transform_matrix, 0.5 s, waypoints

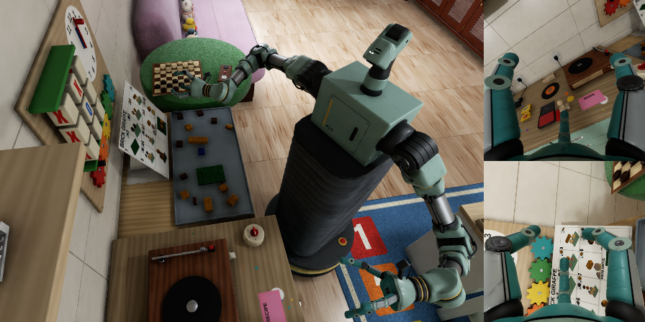R 403 -698 279, 49 -85 -16, 19 29 -94, 70, tips 0 -50 147, 34 20 147, -34 20 147. L 449 379 348, 84 -53 -7, -53 -85 3, 142, tips 0 82 147, 71 -41 147, -71 -41 147. Base. Camera 802 335 1138, -36 -47 -80, -82 57 3
right matrix: -0.848 0.190 0.494 0.403 -0.432 0.291 -0.854 -0.698 -0.306 -0.938 -0.165 0.279; gripper: 0.070; thumb: 0.000 -0.050 0.147; index: 0.034 0.020 0.147; middle: -0.034 0.020 0.147
left matrix: 0.076 -0.531 0.844 0.449 -0.014 -0.847 -0.531 0.379 0.997 0.029 -0.072 0.348; gripper: 0.142; thumb: 0.000 0.082 0.147; index: 0.071 -0.041 0.147; middle: -0.071 -0.041 0.147
base: 0.000 0.000 0.000

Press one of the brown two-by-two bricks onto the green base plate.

right matrix: -0.976 0.143 0.165 0.349 -0.081 0.462 -0.883 -0.723 -0.203 -0.875 -0.439 0.201; gripper: 0.041; thumb: 0.000 -0.034 0.146; index: 0.024 0.014 0.145; middle: -0.024 0.014 0.145
left matrix: 0.077 -0.531 0.844 0.449 -0.012 -0.847 -0.532 0.379 0.997 0.031 -0.072 0.347
base: 0.000 0.001 0.000
